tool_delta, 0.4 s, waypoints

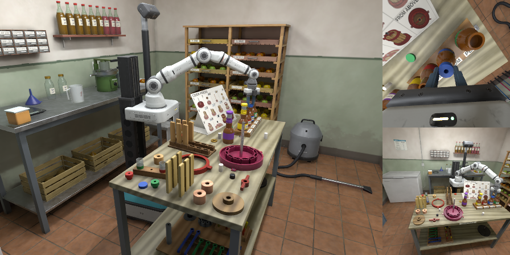R 437 486 1756, 0 100 0, 92 0 40, 34. Base. Camera 647, 0 35 93, 100 0 0

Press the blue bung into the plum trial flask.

R500500503500500500514 B500500500
